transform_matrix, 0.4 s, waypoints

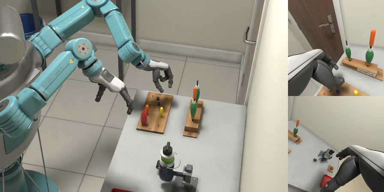R 567 3 325, 0 0 -100, 100 0 0, 96, tips 15 -12 123, 21 106 124, 4 106 125. L 609 367 129, 38 -18 -91, -43 -90 -1, 16, tips 15 -25 125, 15 -69 125, 6 -43 73. Camera 1115 -1017 1374, -30 69 -66, 91 40 1
right matrix: 0.000 1.000 -0.001 0.567 1.000 0.000 0.001 0.003 0.001 -0.001 -1.000 0.325; gripper: 0.096; thumb: 0.015 -0.012 0.123; index: 0.021 0.106 0.124; middle: 0.004 0.106 0.125
left matrix: 0.817 -0.429 0.384 0.609 -0.392 -0.903 -0.176 0.367 0.423 -0.007 -0.906 0.129; gripper: 0.016; thumb: 0.015 -0.025 0.125; index: 0.015 -0.069 0.125; middle: 0.006 -0.043 0.073

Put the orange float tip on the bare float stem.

right matrix: 0.000 1.000 0.000 0.567 1.000 0.000 0.000 0.003 0.000 0.000 -1.000 0.325
left matrix: 0.787 -0.498 0.364 0.538 -0.454 -0.867 -0.207 0.315 0.419 -0.003 -0.908 0.075; gripper: 0.015; thumb: 0.015 -0.026 0.125; middle: 0.006 -0.043 0.075
